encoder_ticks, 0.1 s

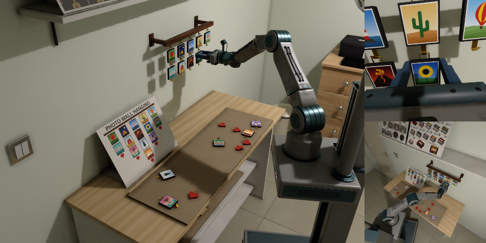R joints 66 46 11 83 -52 -44 33, 564 -608 397, 91 -42 -3, -42 -91 0, 57. Torso joints 599. Base. Camera 388 1290 1061, 13 -85 -50, -99 -14 -1
2804,2567,2171,2989,1453,1549,2419,57,599,0,0,2048

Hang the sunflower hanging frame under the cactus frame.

2804,2567,2171,2989,1453,1549,2420,71,599,0,0,2048
